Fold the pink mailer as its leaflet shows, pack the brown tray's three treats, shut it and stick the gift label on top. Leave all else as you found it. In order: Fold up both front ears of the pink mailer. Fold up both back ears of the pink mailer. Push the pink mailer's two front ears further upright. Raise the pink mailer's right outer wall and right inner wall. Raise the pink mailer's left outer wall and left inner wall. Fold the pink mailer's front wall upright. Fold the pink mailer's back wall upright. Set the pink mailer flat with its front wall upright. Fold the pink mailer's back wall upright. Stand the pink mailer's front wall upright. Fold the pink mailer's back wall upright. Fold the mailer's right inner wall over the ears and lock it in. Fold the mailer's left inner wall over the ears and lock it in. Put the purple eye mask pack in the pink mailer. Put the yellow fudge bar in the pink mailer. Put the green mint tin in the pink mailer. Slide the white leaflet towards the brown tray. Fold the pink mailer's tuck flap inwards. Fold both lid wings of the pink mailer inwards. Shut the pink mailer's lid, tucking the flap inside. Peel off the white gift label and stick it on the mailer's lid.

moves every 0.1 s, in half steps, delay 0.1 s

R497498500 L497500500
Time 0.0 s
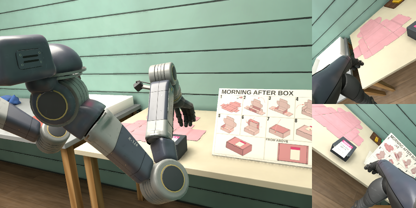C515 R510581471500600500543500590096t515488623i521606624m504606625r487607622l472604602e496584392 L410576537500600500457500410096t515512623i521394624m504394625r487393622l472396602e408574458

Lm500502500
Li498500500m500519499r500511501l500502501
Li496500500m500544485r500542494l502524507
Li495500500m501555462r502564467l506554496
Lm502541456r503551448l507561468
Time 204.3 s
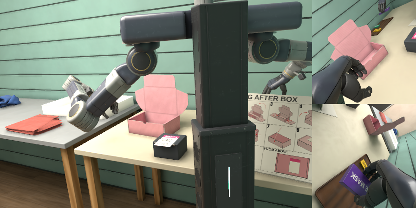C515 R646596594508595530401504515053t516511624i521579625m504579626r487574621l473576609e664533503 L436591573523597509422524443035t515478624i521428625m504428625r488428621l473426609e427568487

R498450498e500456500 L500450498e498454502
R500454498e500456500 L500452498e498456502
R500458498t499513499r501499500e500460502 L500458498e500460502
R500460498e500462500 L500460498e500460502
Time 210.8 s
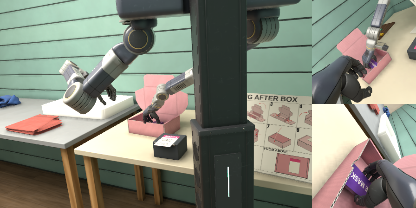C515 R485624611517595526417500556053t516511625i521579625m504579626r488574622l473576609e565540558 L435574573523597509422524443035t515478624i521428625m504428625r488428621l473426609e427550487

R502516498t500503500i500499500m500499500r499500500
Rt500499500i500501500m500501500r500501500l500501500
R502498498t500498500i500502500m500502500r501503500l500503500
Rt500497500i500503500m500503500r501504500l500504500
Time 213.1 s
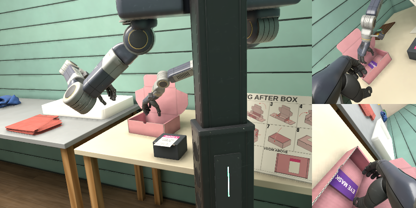C515 R488602607515595527414499550065t515506625i521586625m504586626r488586622l473587610e578531566 L435574573523597509422524443035t515478624i521428625m504428625r488428621l473426609e427550487

R560442428498464498500i500499500
R565446424498462500500t500502500i500498500m500499500e597474511
R567450425498462500500t500500499i500501500l499500500e597466505
R574454431496462500500i500501500e594464497
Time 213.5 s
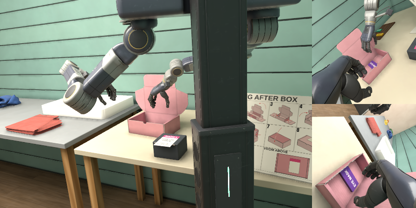C515 R501590592507595529403499525061t515509624i521584625m504585626r488586622l473587610e600526568 L435574573523597509422524443035t515478624i521428625m504428625r488428621l473426609e427551487

R583460442496464500500t500499500l500500499e601460488
R594466453496466500500l501500500e603454480
R604478472498472498500l500499500e604454470
R610490490498478498500l499503499e599456461
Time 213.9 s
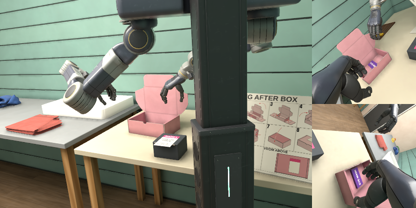C515 R517583582500596529400499503062t515508624i521585625m504585626r488586622l474585610e617519566 L435575573523597509422524443035t515478624i521428625m504428625r488428621l473426609e427550487

R611502508498484500500l499501499e588464454
R608510520498488500500l499503499e583482446
R605514528500492500500e573504441
R605514532500494500500e566518436
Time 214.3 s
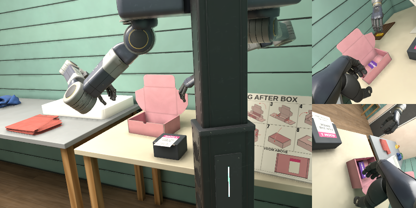C515 R540584585497596528400499491062t515508624i521585625m504585626r488586622l472587609e637512555 L435574573523597509422524443035t515478624i521428625m504428625r488428621l473426609e427550487

R604516534e554528437
R602518535e543528442
R600522539500504498500e532524451
R596522543500510498500e522526458
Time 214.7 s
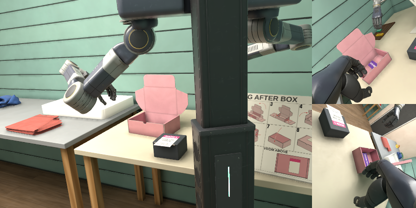C515 R563588593496596528400499490062t515508624i521585625m504585626r488586622l472588609e649518541 L435574573523597509422524443035t515478624i521428625m504428625r488428621l473426609e427550487

R593522548498516500500e515524466
R591524552498522500500e510520475
R588528556498528500500e504516484
R584528558498534498500
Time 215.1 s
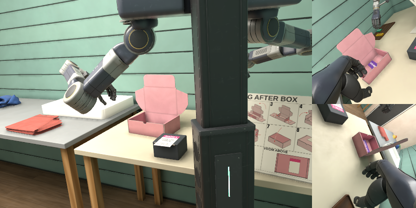C515 R583593604500596526400499504062t515508624i521585625m504585626r488586622l472588609e653523533 L435574573523597509422524443035t515478624i521428625m504428625r488428621l473426609e427550487

R578528561498536498500
R574528559500538500500
R570526560500538500500e491510509
R565524554498534500500e488504519
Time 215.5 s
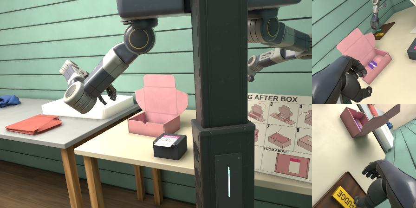C515 R602601619508597523406499535062t515508624i521585625m504585626r488586622l472588609e652527533 L435574573523597509422524443035t515478624i521428625m504428625r488428621l473426609e427550487

R539514532500522500500e491500515
R513504511e496502504
Re498502502
R500498496
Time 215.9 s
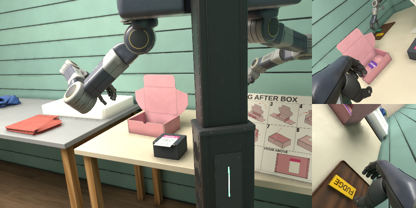C515 R607603623510597522410499544062t515508624i521585625m504585626r488586622l472588609e651527534 L435574573523597509422524443035t515478624i521428625m504428625r488428621l473426609e427550487

hold
hold
R498500500
hold
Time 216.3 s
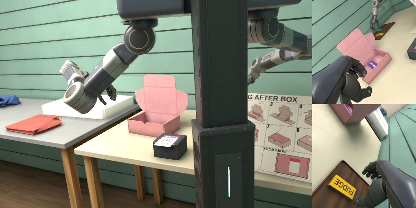C515 R607603623510597522410499544062t515508624i521585625m504585626r488586622l472588609e651527534 L435574573523597509422524443035t515478624i521428625m504428625r488428621l473426609e427550487

hold
hold
R500544498
R500586500
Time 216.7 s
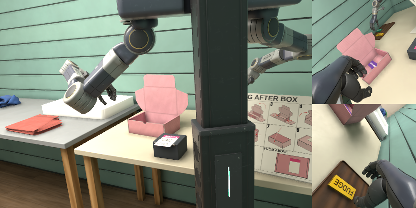C515 R607604624510597523410499544062t515508624i521585625m504585626r488586622l472588609e651527535 L435574573523597509422524443035t515478624i521428625m504428625r488428621l473426609e427550487

R498592500
R500572500e469540509
R500560498
R502550498
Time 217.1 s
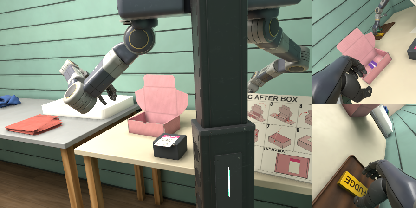C515 R607622624510597522410499543062t515508624i521585625m504585626r488586622l472588609e644539536 L435574573523597509422524443035t515478624i521428625m504428625r488428621l473426609e427550487

R500530498
R502510498500500498500
hold
R500496498t500504500i500496500m500496500r500496500l500496500
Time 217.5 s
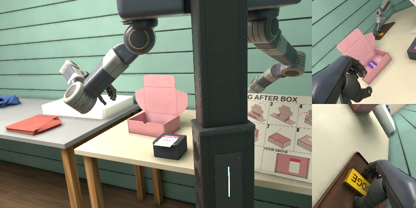C515 R607628624510597522410500543062t515508624i521585625m504585626r488586622l472588609e640543537 L435574573523597509422524443035t515478624i521428625m504428625r488428621l473426609e427550487

Rt500512500i500488500m500488500r500488500l500488500
Ri500488500m500488500r500488500
Rt500511500i500489500m500489500r500488500l500490500
Rt500503500r500495500l500496500
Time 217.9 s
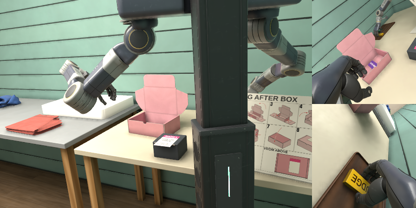C515 R607628624511597522410500543039t515519625i521573626m504573626r488573622l472575609e640543537 L435574573523597509422524443035t515478624i521428625m504428625r488428621l473426609e427550487

Rt500498500i500499500m500499500r500496500l500496500
Rt500503499i500499499m500499499r500495500l500495500
Rt501509498i500497499m500498498
Rt501512498i500495499m500497499
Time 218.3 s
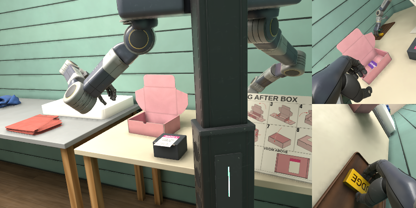C515 R607628624511597522410500543038t515519624i521571625m504572626r488568622l472570610e640543537 L435574573523597509422524443035t515478624i521428625m504428625r488428621l473426609e427550487

Rt501510498i500494499
Rt500510498i500493499m500495499r500497500l500498500
Ri499492499
Rm500495499
R500492498i500493499
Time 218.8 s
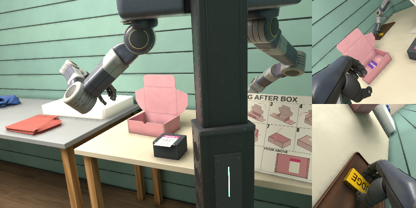C515 R607628624511597522410500543035t516520624i521570625m504570625r487566622l472567610e640543537 L435574573523597509422524443035t515478624i521428625m504428625r488428621l473426609e427550487

R500454496500498500500
R497414490500496500500e541448490
R489408471500484500500e545444486
R475424450500472500500e536458479
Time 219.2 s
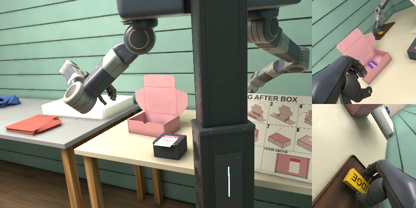C515 R606616623510597523409500541035t515520624i521570626m504570626r487565622l472567610e648535534 L435574573523597509422524443035t515478624i521428625m504428625r488428621l473426609e427550487

R468450439500466502500e526478475
R466470435498464500500
R466480435498462500500t499511499r500498499
R466480435500462500500
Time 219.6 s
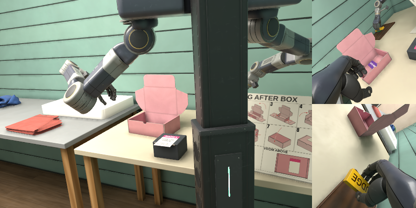C515 R600607611505597524402500519035t516520624i521570626m504570626r487565622l472567610e652531530 L435574573523597509422524443035t515478624i521428625m504428625r488428621l473426609e427550487

R464478433500462502500e511492485
R459478431500462500500e509486493
R449476430500464500500e506486499
R439474431500466500500e503486506
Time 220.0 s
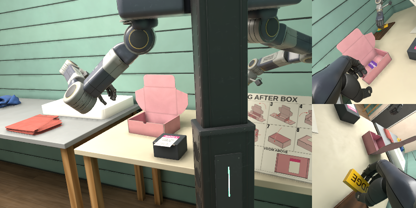C515 R591602597498597525400500491035t515520625i521569625m504570626r487565622l472567610e654529526 L435574573523597509422524443035t515478624i521428625m504428625r488428621l473426609e427550487

R428470436498470500500t499510498i499495499m500497499r500499500e498486516
R416470442498476500500e492486527
R409470452500486500500e486484540
R404468465r501498499e477484550
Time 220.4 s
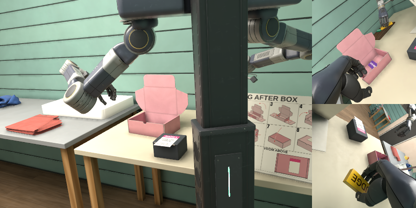C515 R576596583492597523405500468035t515520625i521570625m504570626r487565622l472567610e654526529 L435574573523597509422524443035t515478624i521428625m504428625r488428621l473426609e427550487

R399470475500504502500t500511498e467484559
R398470481500508502500e460480566
R396472484500512500500r500499500e449478573
R396470488500514500500e439474576
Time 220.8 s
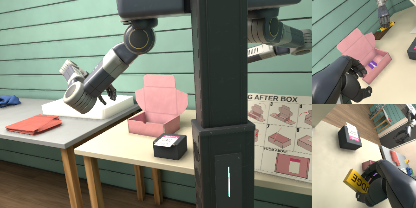C515 R551589577493597524405500470035t515520624i521570625m504570626r488565621l472567610e645520546 L435574573523597509422524443035t515478624i521428625m504428625r488428621l473426609e427550487

R396472488500514502500e430476573
R397472490500514502500e422480568
R395478498500518502500e409488563
R396486508500524502500
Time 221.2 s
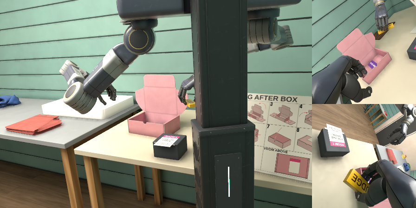C515 R528583576496597524402500480035t515520624i520570626m504570626r488565622l472567610e627516561 L435574573523597509422524443035t515478624i521428625m504428625r488428621l473426609e427550487

R400498521500530502500
R407508537500534502500
R420520550500536500500
R435528558500538500500e417528512
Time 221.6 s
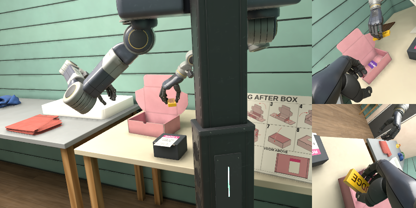C515 R508584580500597525400500499035t515520624i520570626m504570626r488565622l472567610e611519568 L435575573523597509422524443035t515478624i521428625m504428625r488428621l473426609e427550487

R448534565500540502500e424526505
R454538569500540502500e428530499
R458542570500540500500e425528495
R460544570500540500500e419522492
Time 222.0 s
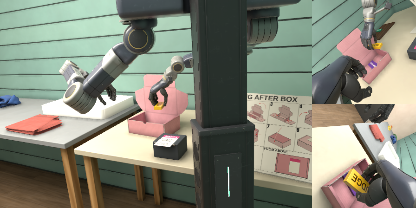C515 R494592596507597523405500531035t515520624i520570626m504570626r488565622l472567610e589526569 L435574573523597509422524443035t515478624i521428625m504428625r488428621l473426609e427551487

R461542572502538500500
R466538567502536500500
R482524542502524502500
hold
